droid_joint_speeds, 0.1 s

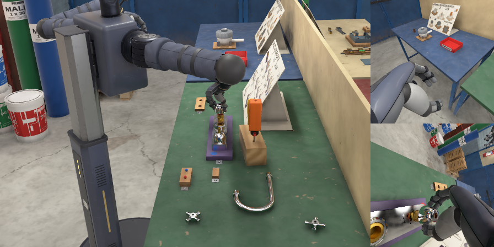R joints 88 75 -115 128 94 -30 -65, 392 -196 93, 37 6 -93, -16 99 0, 39, tips 16 19 124, 24 73 126, 6 72 125, -10 43 55, -22 42 51. L joints 107 114 -93 123 87 -58 49, 403 458 283, 24 -43 -87, -88 -48 0, 38, tips 15 -21 124, 23 -74 125, 6 -73 126, -10 -41 66, -21 -39 60. Torso joints 766. Base. Camera -628 -1542 838, 48 76 -43, 83 -55 -6

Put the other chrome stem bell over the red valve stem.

[-0.04, -0.05, 0.00, -0.06, 0.03, 0.03, -0.04, 0.75, 0.000, 0.000, 0.000, 0.000, 0.000, 0.000, 0.000, 0.000, 0.000, 0.000, 0.000, 0.000, 0.000, 0.000, 0.000, -0.01, -0.03, -0.01, -0.01, -0.02, 0.00, 0.02, 0.61, 0.000, 0.000, 0.000, 0.000, 0.000, 0.000, 0.000, 0.000, 0.000, 0.000, 0.000, 0.000, 0.000, 0.000, 0.000, -0.001, 0.000, 0.000, 0.00]
